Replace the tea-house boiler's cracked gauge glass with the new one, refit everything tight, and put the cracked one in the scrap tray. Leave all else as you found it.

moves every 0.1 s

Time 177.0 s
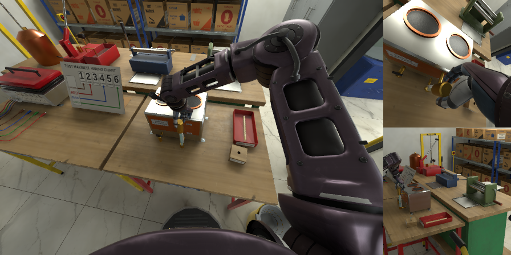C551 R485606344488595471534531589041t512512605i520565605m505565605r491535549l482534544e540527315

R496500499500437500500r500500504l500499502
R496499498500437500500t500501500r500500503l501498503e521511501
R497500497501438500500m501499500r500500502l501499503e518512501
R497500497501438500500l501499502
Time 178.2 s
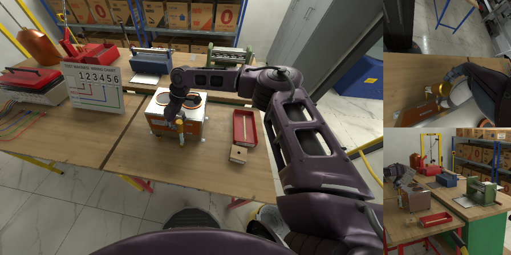C551 R485606343523595520427531439040t512513605i520565605m506565605r491534556l482532550e545545318

R501499498501437500500t500506500i500494500m500494500e467475499
R502499498501436500500t500502500i500498500m500498500e469477497
R502499499501442499500t501507499i500497500m499497499r500500499e473484497
R501500499500461499500t500505500i500495500m500495500r500501500
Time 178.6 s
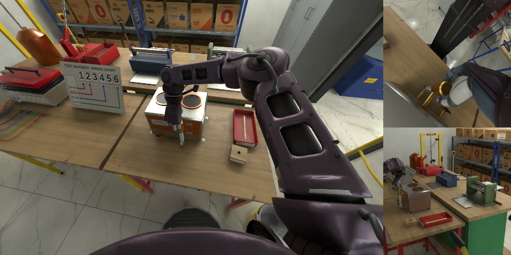C551 R485606343500595531498531405033t513516605i520562605m506562605r491533555l482532550e534536317

Rt500499500i500495500m500495500
R499499499500497500500t499500500i500499500m500501500
Rt500507498i500498499m500499499r500500499
Rt500514497i499496499m500497499r500500497l501500498
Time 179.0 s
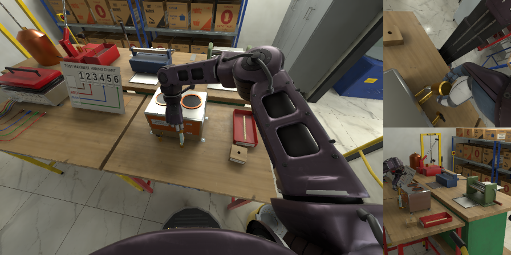C551 R485606343496595531512531406032t513517604i520561606m505561605r491534555l482532550e532536317

R500500499t501516496i499493498m500494498
R500500498500504500500t501514497i499492498
R498500499500524500500m500493498r500500498l501500498e505497499
R497499499501547500500t501514497r500500498
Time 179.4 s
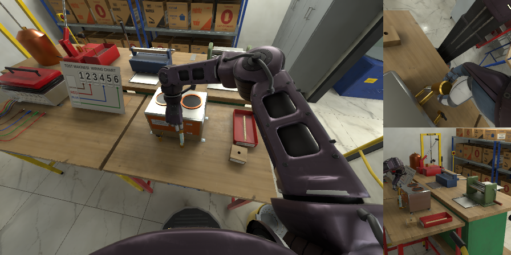C551 R485606343498595531507531405029t513519604i520560605m505560605r492534553l483532548e533536316

R497499500501561500500i499493499r500500498l500500498
R497500500500563500500r500500498l500500498e524501500
R497500501500563501500e527503500
R498500501500564500500t503514497r500500498l500501498
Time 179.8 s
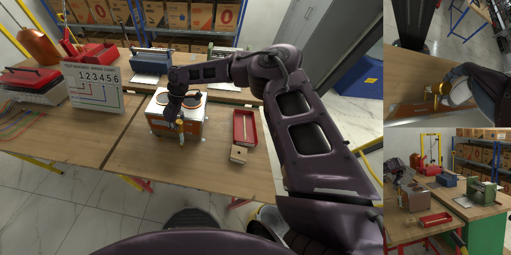C551 R485606343521595523435531430029t512519604i520560605m506560605r492534550l482533545e541536317

R499499502500564500500e520492497
R499499502500564500500e515489496
R499499502501564500500r500501498l500501499
R500499501501564500500
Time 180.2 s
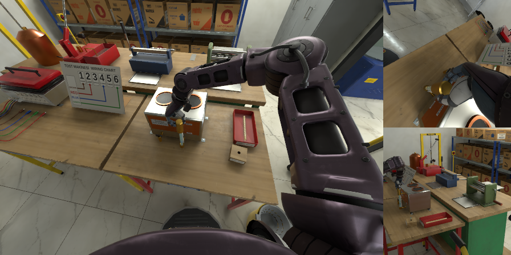C551 R485606343531595495406531517029t513519604i520561605m506560605r492534548l482534544e546531315

R500499501500562500500
R501500500499561500500e479470490
R501500500499561500500e487487495
R501500500500562500500e498506503
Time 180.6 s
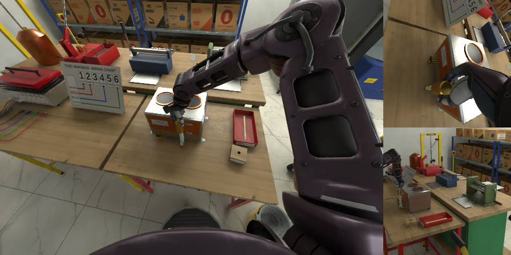C551 R485606343516595473451531581029t512519604i520561605m505560605r492535547l482534543e541520311

R502500499500564500500t504515496r500501499l500501500e505522509
R502500499500565500500e504529511
R502500498500565499500
R501500498499564499500e480505502
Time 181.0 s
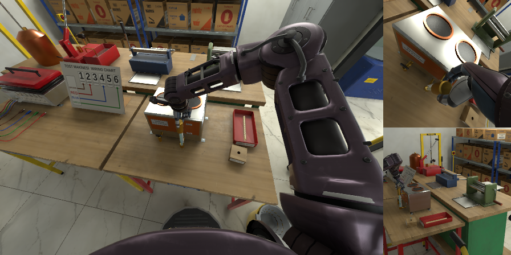C551 R485606343489595471532531590029t513519604i520560605m505560605r492536547l482535543e541528314

R501499497499565500500
R500499497499563500500t502513498i499494499m500495499e474495497
R500500498499542499500t501505499i499497499m500498499
R499499499499514499500t500499500i500501500m500501500e489495497
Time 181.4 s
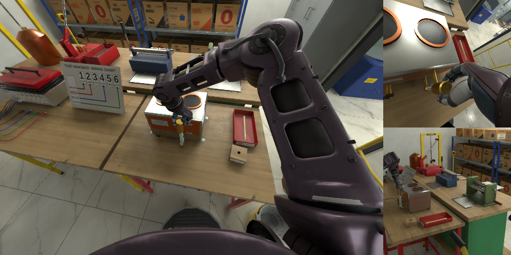C551 R485606343472595486584531544029t513519604i520560605m505560605r492536547l482535543e532526314

R499500500499484500500t501497500i500503500m500503500
R499500501500461500500t501496500i500504500m500505500
R498500501502449498500
R497500499504445497500m500501500e519503502
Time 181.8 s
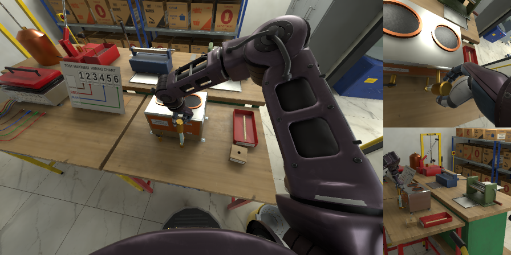C551 R485606343478595479569531566036t513515604i520564605m505564605r492536547l482535543e535525314

R497499498506446497500t500498500r500500501l500500501e526511504
R497499498507446498500m500500501r500499503l500498502e533516504
R498500498508446500500m500501500r500498506l501497503e534519503
R498500498508446501500m500501500l500499503
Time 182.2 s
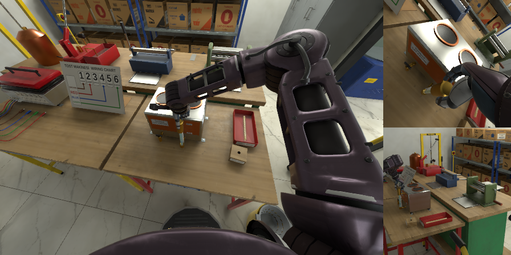C551 R485606343501598480494520598039t513513604i520565605m505565605r492535550l482533545e547530315

R499500498507447502500l500500502
R499500497507446503500r500501503l500500502
R499500497505449505500r500500502e526506495
R500500498504454505500
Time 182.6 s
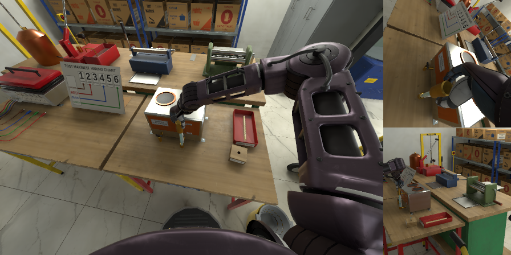C551 R485606343508599493429510569040t513513604i520565605m505565605r492534554l482533548e558534313

R500499499503457506500r500500501l500500501
R499499499502459506500t499500500r500500501l500500501e518534500
R499499499502460506500l500500501e515551501
R500500499501469504500l501500502e509546501
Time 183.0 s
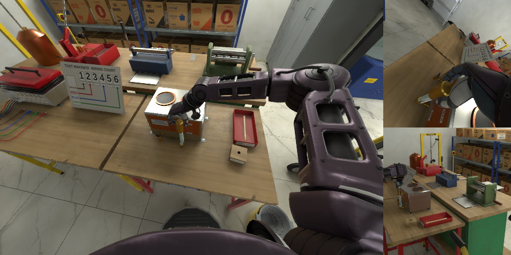C551 R485606343502600499402502519040t513513604i520565605m505565605r492534555l482533549e565545313

R500500499501484502500
hold
R498500498
R499500499500500500500
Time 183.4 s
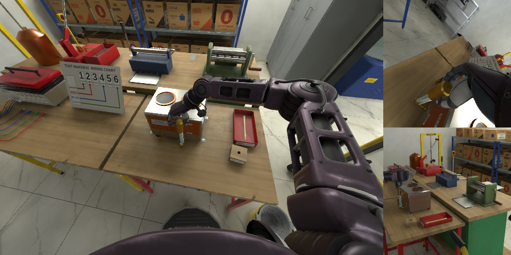C551 R485606343500600500400500505040t512513604i520565605m505565605r492534555l483533550e566552313

hold
hold
hold
Rt500501500i500499500m500499500
R498500498t501505500i500498500m500498500
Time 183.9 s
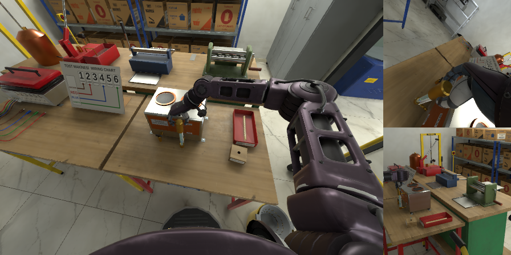C551 R485606343500600500400500505039t512513604i520565605m505565605r492534555l483533550e566552313

Rt501513498i499494499m500494499r500500498l500500498
R499500498t500510500i500490500m500490500r499500500l499500500
Rt500509498i500496499m500496499l500500499
Rt502521493i499491498m500492497r500500498l500500499
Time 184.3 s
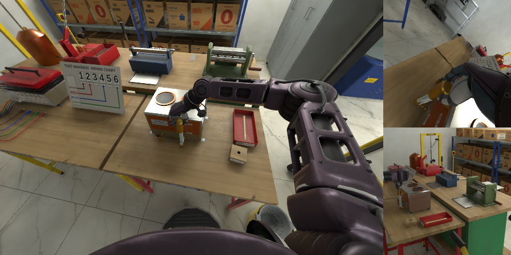C551 R485606343500600500400500505028t512519604i520559605m505560605r491534555l482533549e566552313

Rt504535484i498485495m499486493l501500498
Rt505536483i498484495m499484493
R498499499500503500500t505537483i498481494m499482493r500500498l501500498
R497499499500516499500t505536483r500500498
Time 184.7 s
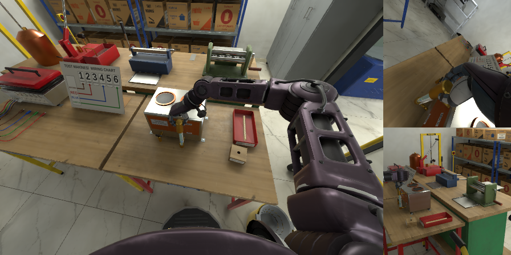C551 R485606343500600500400500508024t512522604i521558604m504559604r492534552l483533547e565552313

R497500499500531499500r500500498l500500498
R498500498500540500500t505537482r500500498l500500498e503484498
R498500499500542500500e503500499
R498500499501544500500r500500498l500501498
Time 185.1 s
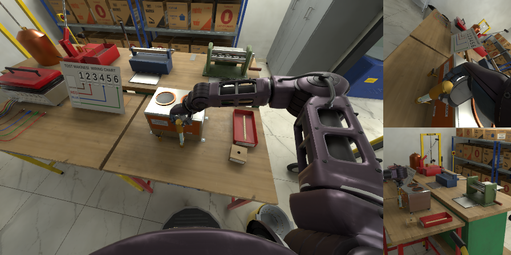C551 R485606343501600499419501558024t511521604i521557604m504558604r492534550l482533545e567547312

R498500500501548500500
R497500500501550500500e478499508
R497500500501550500500t507537482r500501499l500501499e465490510
R497500500501546500500e459478509
